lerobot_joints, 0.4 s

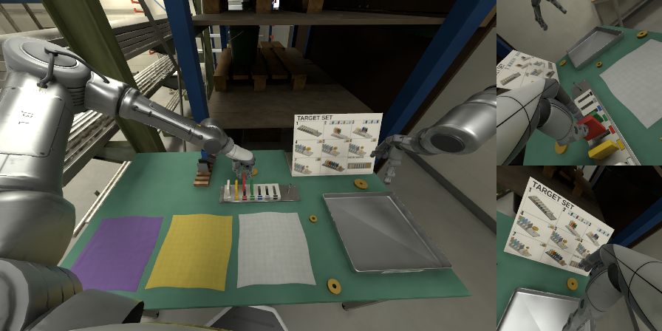R joints 68 86 -62 111 -111 66 -124, 594 -345 253, 0 0 -100, 99 -14 0, 104, tips 9 -10 133, 25 112 135, 7 113 135, -11 113 131. L joints 97 58 -113 116 102 -18 -14, 584 109 127, -1 0 -100, -22 98 0, 0, tips 17 -39 134, 18 -60 135, 7 -49 68, -11 -46 60. Torso joints 732. Base. Head 10 44. Camera 137 13 634, 70 13 -70, 18 -98 0
{"right_j1.pos": 68.4, "right_j2.pos": 86.2, "right_j3.pos": -61.6, "right_j4.pos": 111.3, "right_j5.pos": -111.1, "right_j6.pos": 65.7, "right_j7.pos": -124.4, "right_grip.pos": 100, "right_thumb_x.pos": 8.8, "right_thumb_y.pos": -10.0, "right_thumb_z.pos": 133.1, "right_index_x.pos": 24.9, "right_index_y.pos": 112.2, "right_index_z.pos": 134.9, "right_middle_x.pos": 6.5, "right_middle_y.pos": 112.7, "right_middle_z.pos": 135.3, "right_ring_x.pos": -11.4, "right_ring_y.pos": 113.1, "right_ring_z.pos": 131.3, "left_j1.pos": 96.7, "left_j2.pos": 57.6, "left_j3.pos": -112.8, "left_j4.pos": 115.7, "left_j5.pos": 102.1, "left_j6.pos": -18.2, "left_j7.pos": -13.6, "left_grip.pos": 0, "left_thumb_x.pos": 16.7, "left_thumb_y.pos": -39.1, "left_thumb_z.pos": 134.0, "left_index_x.pos": 18.2, "left_index_y.pos": -59.6, "left_index_z.pos": 135.4, "left_middle_x.pos": 7.1, "left_middle_y.pos": -48.7, "left_middle_z.pos": 67.7, "left_ring_x.pos": -10.7, "left_ring_y.pos": -46.3, "left_ring_z.pos": 60.0, "t1.pos": 732.0, "forward.pos": 0.0, "left.pos": 0.0, "turn_left.pos": 0.0, "pan.pos": 10.1, "tilt.pos": 44.0}

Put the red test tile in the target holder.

{"right_j1.pos": 68.4, "right_j2.pos": 86.3, "right_j3.pos": -61.6, "right_j4.pos": 111.3, "right_j5.pos": -111.1, "right_j6.pos": 65.7, "right_j7.pos": -124.3, "right_grip.pos": 100, "right_thumb_x.pos": 8.8, "right_thumb_y.pos": -9.9, "right_thumb_z.pos": 133.1, "right_index_x.pos": 24.9, "right_index_y.pos": 112.2, "right_index_z.pos": 134.9, "right_middle_x.pos": 6.5, "right_middle_y.pos": 112.7, "right_middle_z.pos": 135.4, "right_ring_x.pos": -11.4, "right_ring_y.pos": 113.0, "right_ring_z.pos": 131.4, "left_j1.pos": 94.9, "left_j2.pos": 56.0, "left_j3.pos": -114.4, "left_j4.pos": 114.5, "left_j5.pos": 100.1, "left_j6.pos": -15.6, "left_j7.pos": -13.6, "left_grip.pos": 0, "left_thumb_x.pos": 18.0, "left_thumb_y.pos": -54.3, "left_thumb_z.pos": 128.1, "left_index_x.pos": 20.4, "left_index_y.pos": -44.6, "left_index_z.pos": 129.3, "left_middle_x.pos": 7.1, "left_middle_y.pos": -48.2, "left_middle_z.pos": 68.0, "left_ring_x.pos": -10.7, "left_ring_y.pos": -46.0, "left_ring_z.pos": 60.1, "t1.pos": 732.4, "forward.pos": 0.1, "left.pos": 0.0, "turn_left.pos": 0.0, "pan.pos": 10.1, "tilt.pos": 44.2}
